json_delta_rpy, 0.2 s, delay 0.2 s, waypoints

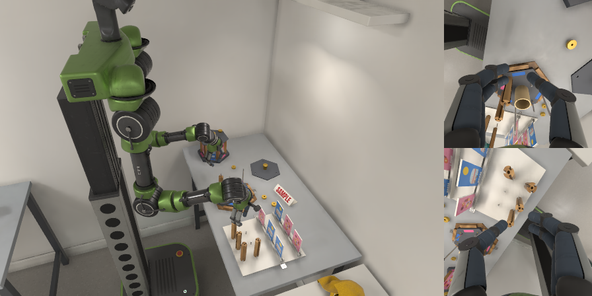R 425 -294 1071, 1 -1 -100, -77 -64 0, 34, tips 0 -26 146, 12 25 147, -12 25 147. L 415 161 1013, 0 0 -100, 94 34 0, 29, tips 0 24 145, 12 -23 147, -12 -23 147. Base. Camera 151 -1021 2020, 20 77 -60, 97 -24 1

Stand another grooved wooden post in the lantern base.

{"right": {"position": {"x": -2.8, "y": 1.2, "z": -56.7}, "rotation": {"roll": -0.2, "pitch": -1.1, "yaw": 0.0}, "thumb": {"thumb_x": 0.0, "thumb_y": -0.3, "thumb_z": 0.1}, "index": {"index_x": 0.0, "index_y": 0.3, "index_z": 0.1}, "middle": {"middle_x": 0.0, "middle_y": 0.3, "middle_z": 0.1}}, "left": {"position": {"x": 0.0, "y": 0.0, "z": 0.1}, "thumb": {"thumb_x": 0.0, "thumb_y": -0.6, "thumb_z": -0.1}, "index": {"index_x": 0.0, "index_y": 0.7, "index_z": 0.0}, "middle": {"middle_x": 0.0, "middle_y": -0.1, "middle_z": 0.1}}, "base": {"forward": -0.4, "left": -0.2, "turn_left": 0.0}}
